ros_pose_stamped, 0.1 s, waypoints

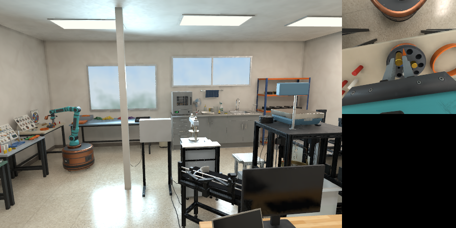R 433 -192 99, 0 0 -100, 20 98 0, 19. Base. Camera -508 4426 897, -33 -93 -16, -94 33 -1
pose: {position: {x: 0.4327, y: -0.1916, z: 0.0989}, orientation: {x: 0.098, y: 0.995, z: -0.001, w: 0.001}}
gripper: {position: 0.0193}
base: {forward: 0.0000, left: 0.0000, turn_left: 0.000}

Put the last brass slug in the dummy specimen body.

pose: {position: {x: 0.4337, y: -0.1919, z: 0.0906}, orientation: {x: 0.092, y: 0.996, z: -0.001, w: 0.002}}
gripper: {position: 0.0124}
